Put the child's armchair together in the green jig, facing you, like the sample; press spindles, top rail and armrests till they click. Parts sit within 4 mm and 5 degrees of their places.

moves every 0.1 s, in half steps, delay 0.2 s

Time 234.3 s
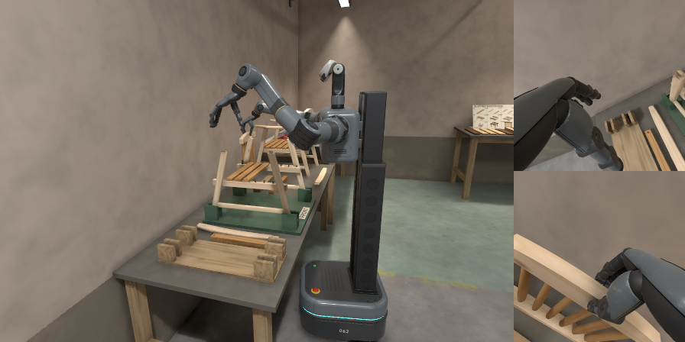C516 R479587783501600496403502525019t517527623i525563625m506563625r486563621e587562753 L467544573501600500599499484096t517513622i529394623m506393625r482393621e540548513

R450430426500502500500
R452434420500502500500
R457438414
R463442411499502502500
R468444408
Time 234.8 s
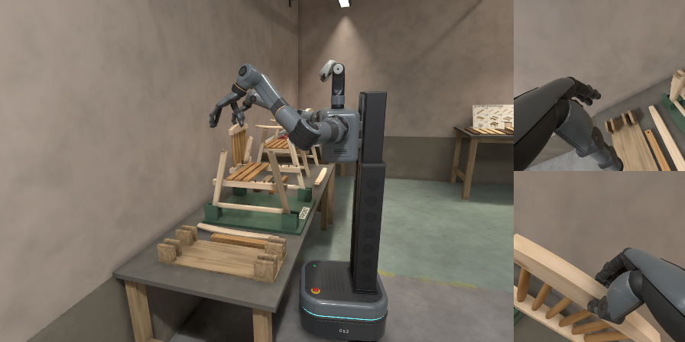C516 R465569764501600497404502527019t517527623i525563625m506563625r486563621e571559750 L467544573501600500599499484096t517513622i529394623m506393625r482393621e540548512

R472446406500502500500
R478448403
R483450402
R487452400500502500500e461476475
R489452402
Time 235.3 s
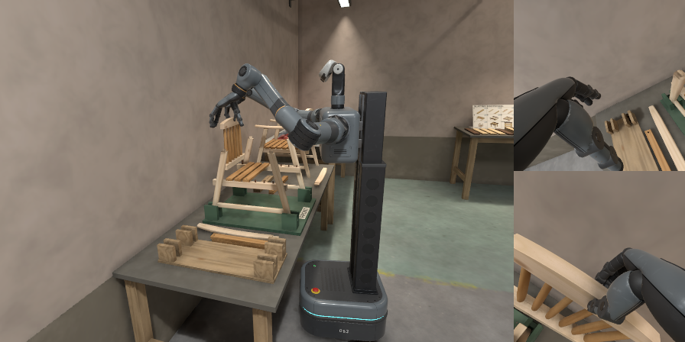C516 R456557739501600497404502529019t517527623i525562625m506563625r486563621e558555743 L467544573501600500599499484096t517513622i529394623m506393625r482393621e540548512

R490452400
R490452400499502502500
R490454400
R490454400500502500500t507547475m500484493r501493498
R495454401500502500500
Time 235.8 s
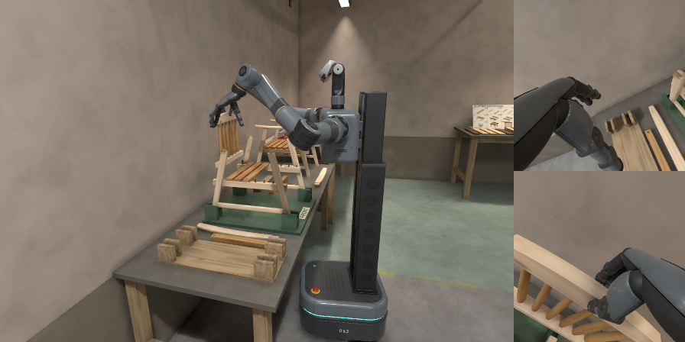C516 R453545712500600497405501531019t517527623i525563625m506563625r486563621e547550735 L467544573501600500599499484096t517513622i529394623m506393625r482393621e540548513

R498458404500502500500
R506466416500502500500
R511472431
R513480451
R510486469
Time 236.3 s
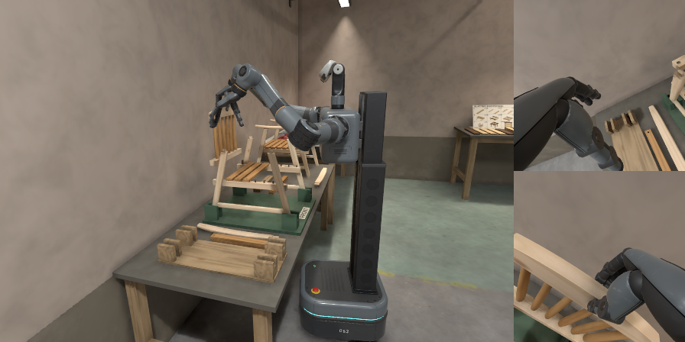C516 R451536687500600498406501533019t517527623i525562625m506563625r486563621e536543722 L467544573501600500599499484096t517513622i529394623m506393625r482393621e540548513

R507490485
hold
hold
hold
hold
